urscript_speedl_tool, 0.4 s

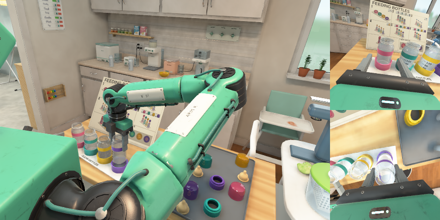R -155 460 643, 0 100 0, 83 0 -55, 55. L -411 513 745, 55 9 83, 83 1 -56, 76. Base. Camera 585, 3 42 91, 100 -6 0

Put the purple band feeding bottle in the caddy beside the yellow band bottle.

speedl(in_tool([0.000, 0.001, 0.033, 0.00, 0.00, 0.00]), a=5) # right
rq_move(151) # right
speedl(in_tool([0.000, 0.000, 0.000, 0.00, 0.00, 0.00]), a=5) # left
rq_move(79) # left
set_base([0.000, 0.000, 0.000])
